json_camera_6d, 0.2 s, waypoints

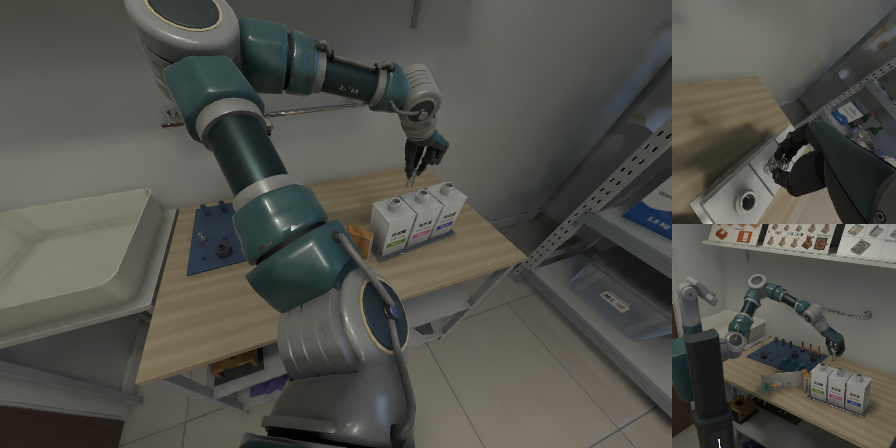R 199 -136 576, -1 71 70, 73 -48 49, 11, tips 15 34 124, 24 58 125, 7 61 125, -11 43 56, -22 41 51. Base. Head -84 45. Camera 567, 0 -70 -71
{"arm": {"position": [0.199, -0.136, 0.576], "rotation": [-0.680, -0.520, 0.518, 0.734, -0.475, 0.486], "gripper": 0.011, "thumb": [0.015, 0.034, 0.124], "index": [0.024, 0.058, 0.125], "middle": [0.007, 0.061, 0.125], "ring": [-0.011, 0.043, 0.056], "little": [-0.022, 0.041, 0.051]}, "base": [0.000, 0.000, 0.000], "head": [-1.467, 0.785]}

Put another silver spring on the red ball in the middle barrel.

{"arm": {"position": [0.238, -0.132, 0.581], "rotation": [-0.679, -0.520, 0.519, 0.735, -0.479, 0.480], "gripper": 0.000, "thumb": [0.016, 0.041, 0.122], "index": [0.023, 0.054, 0.124], "middle": [0.006, 0.058, 0.124], "ring": [-0.011, 0.043, 0.056], "little": [-0.022, 0.041, 0.051]}, "base": [0.000, 0.000, 0.000], "head": [-1.467, 0.785]}
